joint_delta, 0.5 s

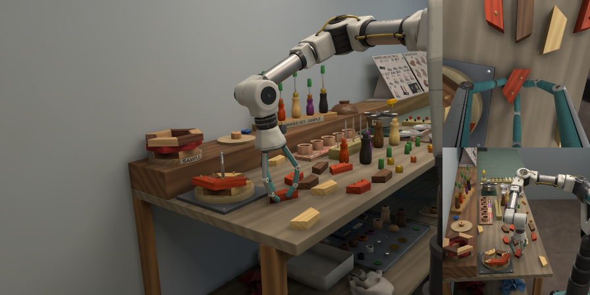R joints 97 27 -117 96 -86 75 94, 462 -79 18, -7 -14 -99, -89 46 0, 35, tips 0 -30 199, 17 12 198, -17 12 198. Torso joints 387. Base. Camera -88 833 403, 62 -75 -22, -78 -62 -7

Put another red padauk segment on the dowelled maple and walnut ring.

R527500519497518529426484t500509498i496494499m504495499 B500500500
